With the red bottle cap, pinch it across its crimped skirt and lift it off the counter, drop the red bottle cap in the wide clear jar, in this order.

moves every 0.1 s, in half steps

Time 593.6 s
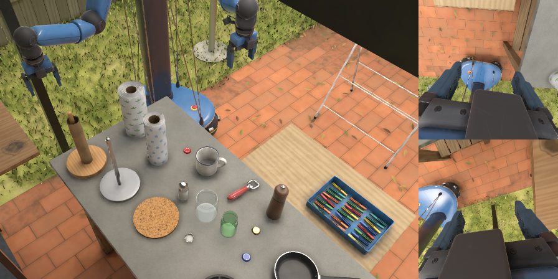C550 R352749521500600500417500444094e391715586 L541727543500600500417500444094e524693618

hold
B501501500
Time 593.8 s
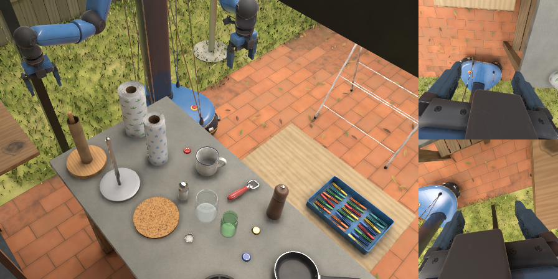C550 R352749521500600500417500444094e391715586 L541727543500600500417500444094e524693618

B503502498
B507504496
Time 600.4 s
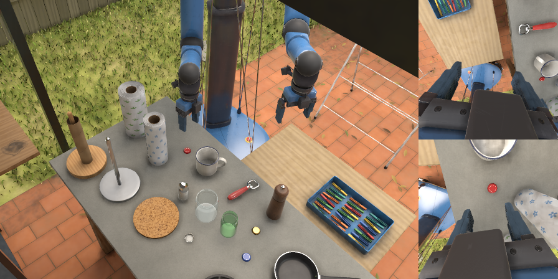C550 R492766489500599490436492424060e492730573 L581727469500600500404500473094e589693545

R501586480522494499500
R496572482514498500500
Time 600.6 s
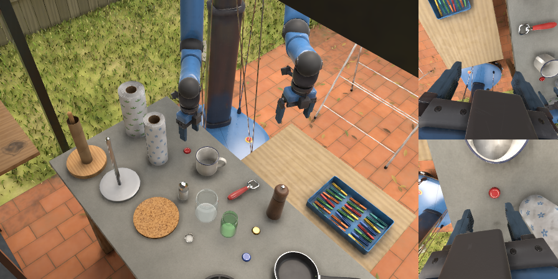C550 R492775487500600498437498422060e492729568 L581728469500600500404500473094e589693545

R492556485508500501500
R493540491
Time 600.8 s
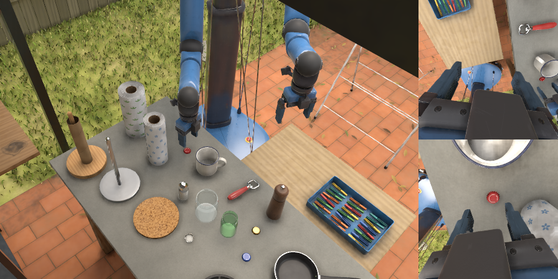C550 R491781485500600501437500422060e492728565 L581728469500600500404500473094e589693545

R495526493
hold
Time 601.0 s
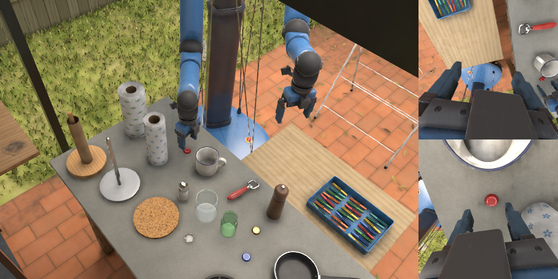C550 R491783485500600500437500422060e492728564 L581728469500600500404500473094e589693545

R500502500
hold
hold
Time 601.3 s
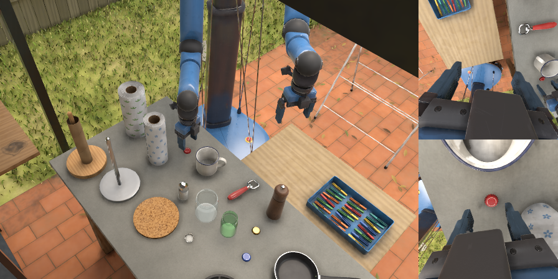C550 R491783485500600500437500422060e492728565 L581727469500600500404500473094e589693545

R499512496500500500481
R497526490
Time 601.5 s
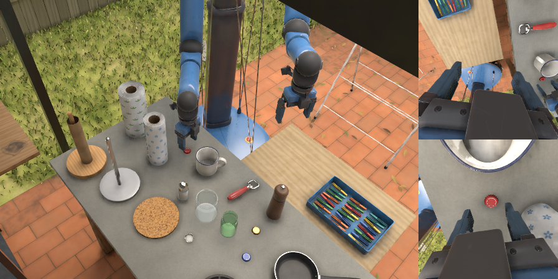C550 R491785484500600500437500422060e492728564 L581727469500600500404500473094e589693545

R497532490
R499532494500500498500
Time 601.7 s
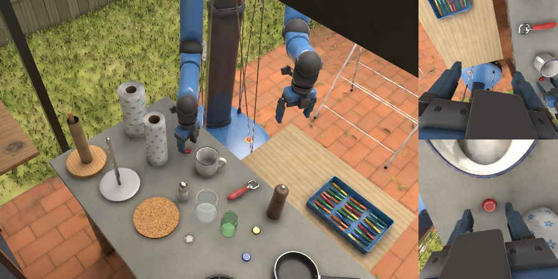C550 R490788483500600500437500422060e492728563 L581727469500600500404500473094e589693545

R499526496
R500518498
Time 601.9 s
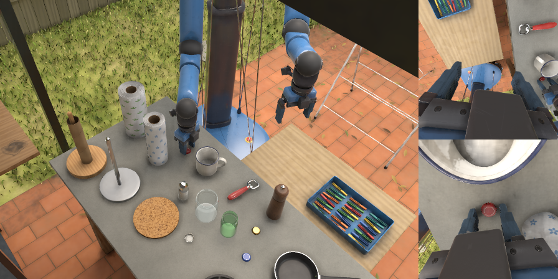C550 R490792483500600500437501422041e492728562 L581727469500600500404500473094e589693545

R500512500
R500512502
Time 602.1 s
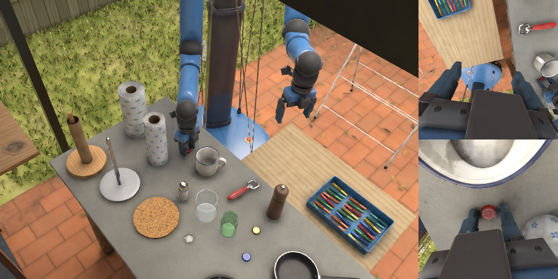C550 R490793483500600500437501422041e492727562 L581727469500600500404500473094e589693545

hold
hold
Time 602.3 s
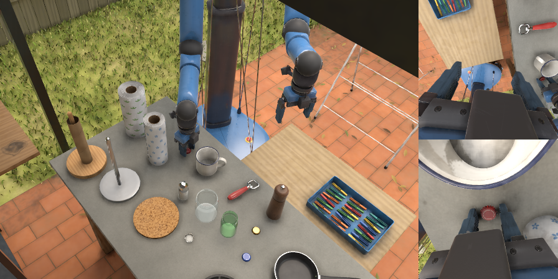C550 R490794483500600500437500423041e492727562 L581727470500600500404500473094e589693545

hold
R500504502500500500460
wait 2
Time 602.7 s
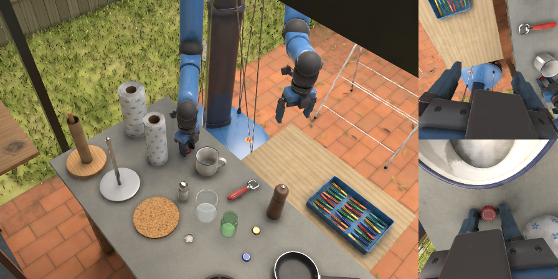C550 R490794483500600500437500423041e492727562 L581727469500600500404500473094e589693545

hold
hold
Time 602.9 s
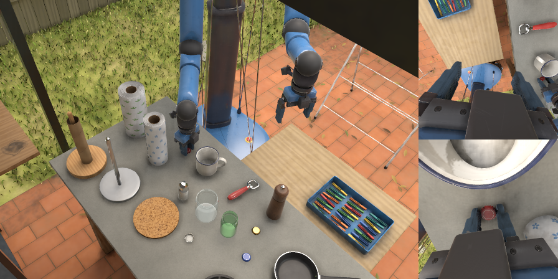C550 R490794483500600500437500423031e492727562 L581727470500600500404500473094e589693545

R498504500
hold
hold
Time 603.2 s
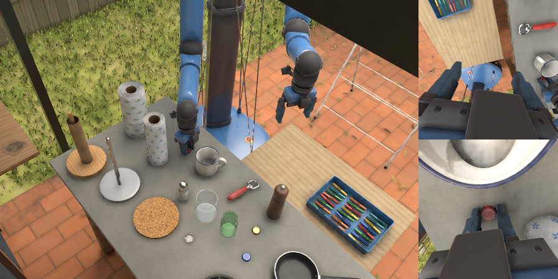C550 R490794483500600500437500422031e492727562 L581727470500600500404500473094e589693545

R500490500
R500474498
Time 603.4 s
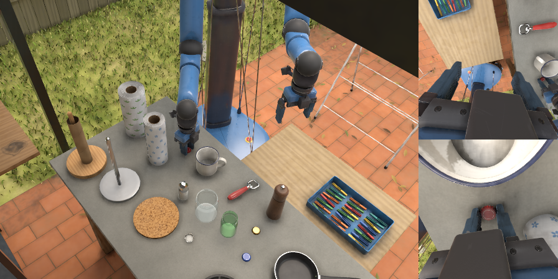C550 R490792483500600500437500423031e492728563 L581728469500600500404500473094e589693545

R501454490496504499500
R505438481492510497500
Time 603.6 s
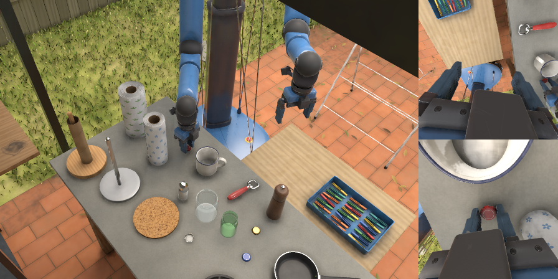C550 R491786481501600497435499424031e492728563 L581728469500600500404500473094e589693545

R510426468485518496500
R514420452479524493500
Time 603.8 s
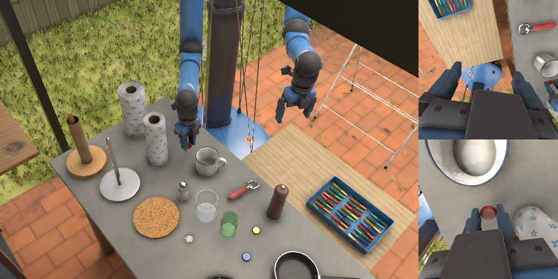C550 R492778477502600491429495430031e492727562 L581727469500600500404500473094e589693545

R516428441477526491500
R519440435478526489500
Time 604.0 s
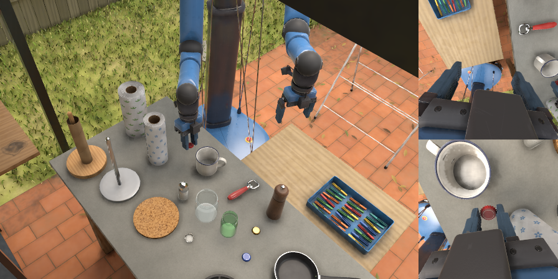C550 R494770470505598482422492438031e492727560 L581727469500600500404500473094e589693545

R520448429478526487500
R520454427476526485500
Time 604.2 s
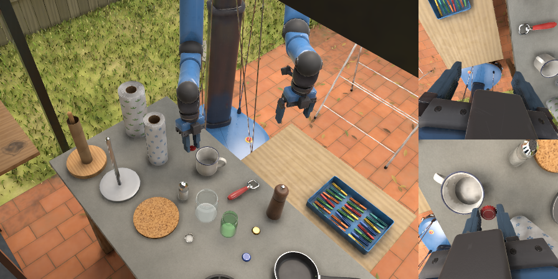C550 R496765462507596473416491447031e492726557 L581727469500600500404500473094e589693545

R520462425476524485500
R521468420476524485500
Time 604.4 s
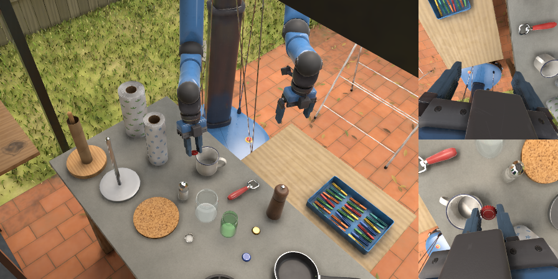C550 R498761453510593463411492456031e492724554 L581727469500600500404500473094e589693545

R525472414477524483500
R526478408477524483500
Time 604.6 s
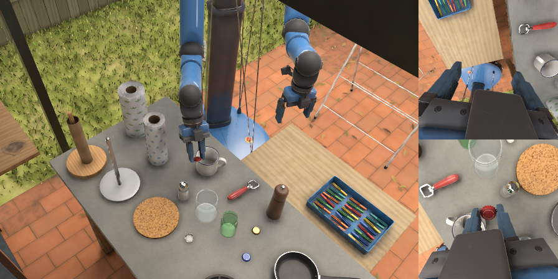C550 R500758446511590457407494463031e493722549 L581727469500600500404500473094e589693545

R527488401479522483500
R529498399484518484500
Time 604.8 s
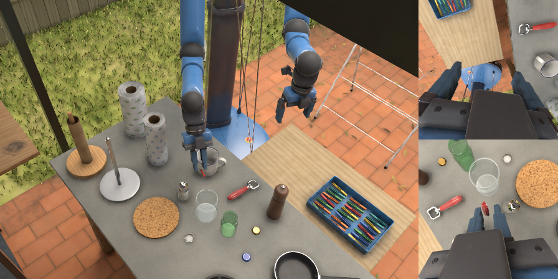C550 R504757432513584448404499473014e494719544 L581727469500600500404500473094e589693545

R526510410491510491500
R522518424
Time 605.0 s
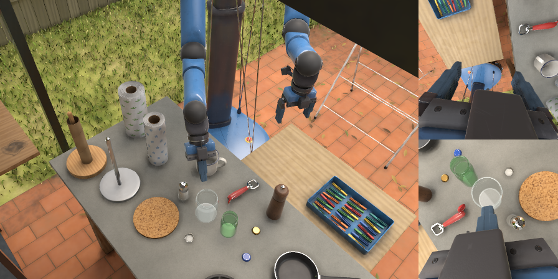C550 R507759422514583446403500476000e495714536 L581727469500600500404500473094e589693545

R512514456498500500500
hold
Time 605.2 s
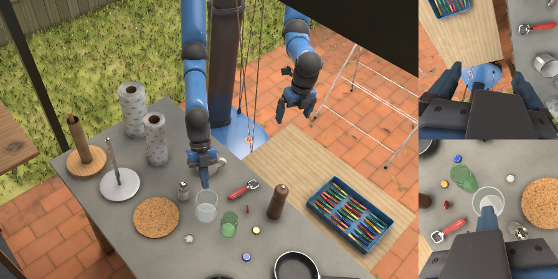C550 R508760418514583445403500476000e495710531 L581728469500600500404500473094e589693545

hold
R500498502500500500500
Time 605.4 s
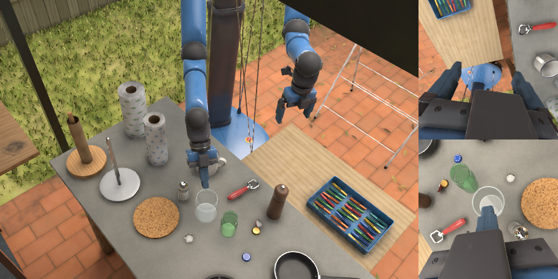C550 R508760419514582445403500476000e495710531 L581727469500600500404500473094e589693545

hold
R500500500
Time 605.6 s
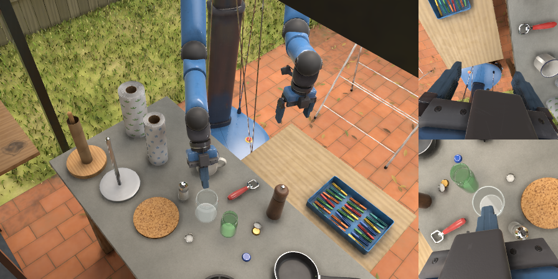C550 R508760419514583445403500476000e495709531 L581727470500600500404500473094e589693545

hold
hold
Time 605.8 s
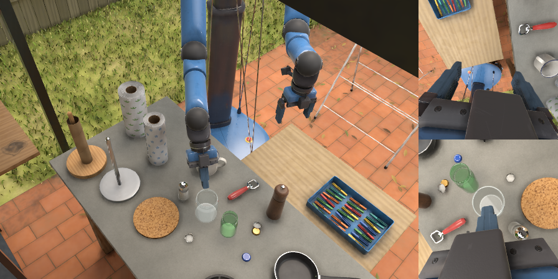C550 R508760419514583445403500476000e495710531 L581728469500600500404500473094e589693545

hold
R498498502
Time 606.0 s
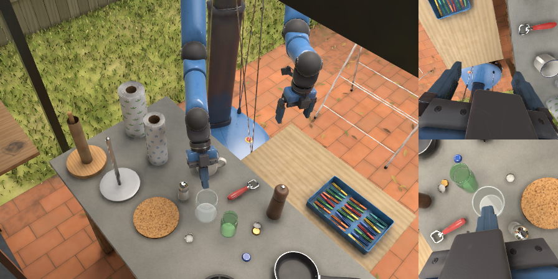C550 R508760419514583445403500476000e495710531 L581728469500600500404500473094e589693545

R494498503 B501500502
R486498504500502500500 B501500504
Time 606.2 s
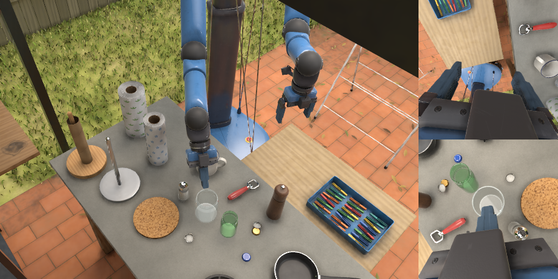C550 R508760419514582445403500476000e495710531 L582727469500600500404500472094e589693545

R483500506 B502500505
R477502509500504500500 B502500507
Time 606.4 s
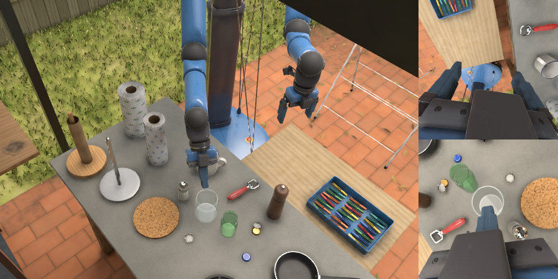C550 R508760419514583445403500476000e496710531 L583727469500600500404500472094e590693545

R471500510500504500500 B503499509
R465500514500504500500 B503499511
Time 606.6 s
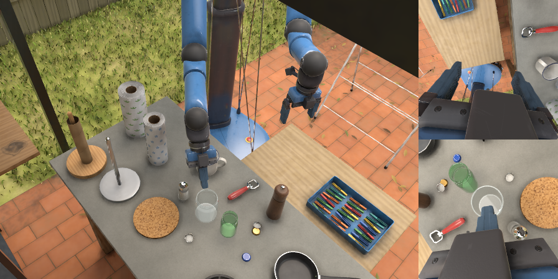C550 R507760419514583445403500476000e496712531 L586727469500600500405500470094e591693545

R459498515500506500500 B504500513
R453500517500506500500 B505500514
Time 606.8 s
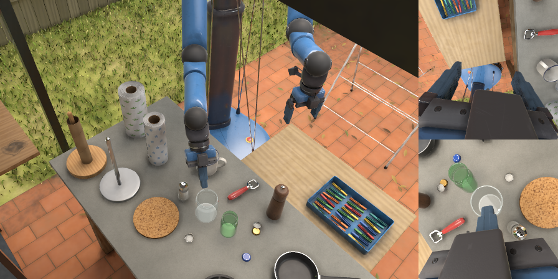C550 R507760419514583445403501476000e496713531 L588727469500600500405500469094e592693546

R453500518500506500500 B505499515
R449500518500508500500 B505499517
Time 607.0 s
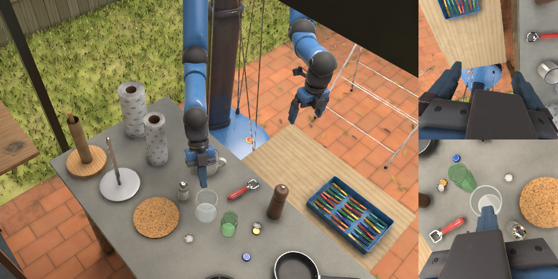C550 R507760419514582445403501476000e496715531 L592727470500600500406500467094e594693546

R441500520500508500500 B506500519
R437498524500508500500 B507500520
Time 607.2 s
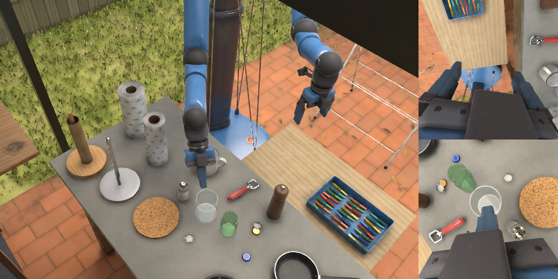C550 R506760419514582445403501476000e497716531 L598727470500600500407500463094e597693546

R437500525500510500500 B506499521
R435500526500510502500 B506499522
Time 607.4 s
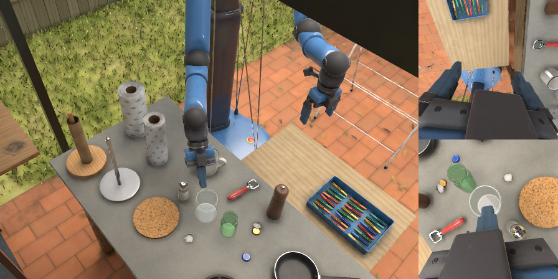C550 R506760419514582445403501477000e498718531 L603728471500600500408500460094e600693547

R432500527500510502500 B507500522
R430500527500510500500 B508500522
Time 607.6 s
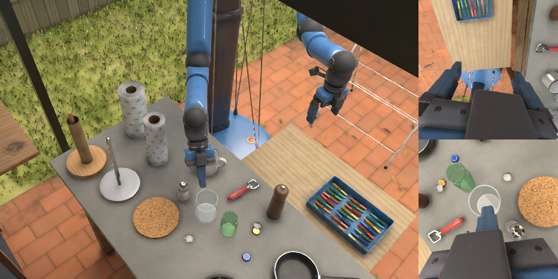C550 R506760419513582445403500477000e499720531 L609727471500600500410500457094e603693547

R429500526500510500500 B508499523
R429500527500510500500 B507499524
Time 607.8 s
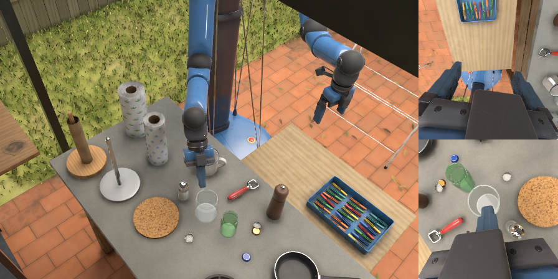C550 R505760419513582445403500477000e501722531 L613727472500600500411500454094e606693548

R428500526500510500500 B507499524
R427500528500510500500 B507499523
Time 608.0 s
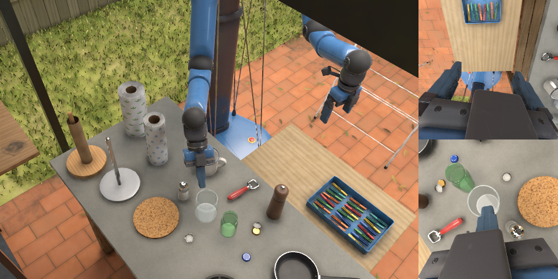C550 R505760419513582445403500477000e502723531 L621728474500600500413500450094e609693549

R427498529500510500500 B508499523
R428500528500510500500 B507500523
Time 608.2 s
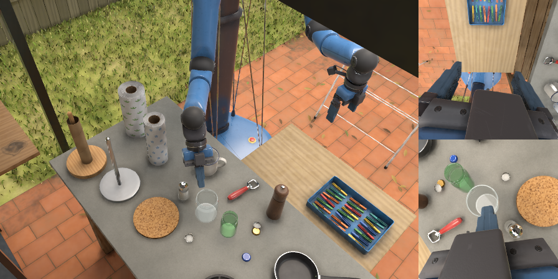C550 R504760419513582445403501478000e503724530 L626727475500600500415500447094e612693550

R434500525500508500500 B507500523
R435500526502508500500 B507499522
